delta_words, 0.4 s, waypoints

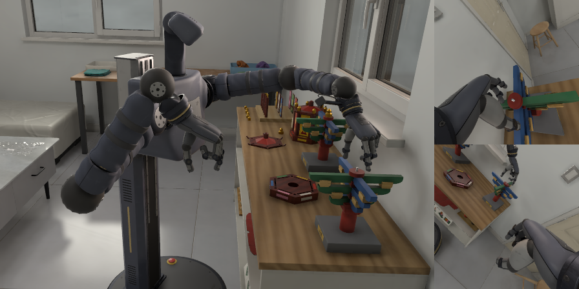R -19 362 826, 0 100 -1, 98 0 21, 29, tips 15 16 125, 15 77 126, 7 43 74, -10 40 66, -22 39 59. L 427 428 1048, 3 100 -1, -40 3 92, 63, tips 15 2 125, 20 -97 126, 5 -55 109, -10 -40 65, -22 -39 60. Base. Camera 694, 1 35 94, 100 -3 0

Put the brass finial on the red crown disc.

R right 0t500500500m500500500r500500500l500500499 L right 0 open 33t500510498i504492499m501448517r500500501l500500500
